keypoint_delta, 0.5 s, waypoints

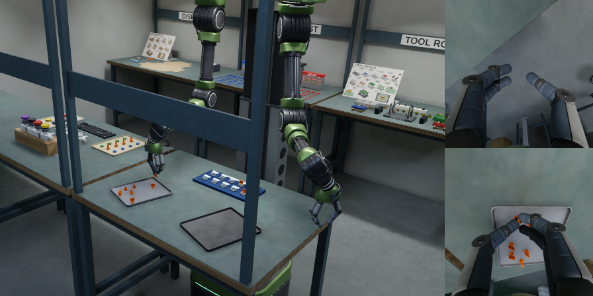R -270 837 1789, 6 99 -9, 69 -11 -72, 0, tips 0 -8 145, 12 8 146, -12 7 147. L 405 815 1358, 0 100 0, 98 0 20, 24, tips 0 21 145, 12 -20 147, -12 -20 146. Base. Camera 1727, 2 37 93, 100 -4 0

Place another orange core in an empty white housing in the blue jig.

R643488514500499480521498507t500505498i500495498m500495498 L500500500496500500505500501t500499500i500499500m500500500 B500500500
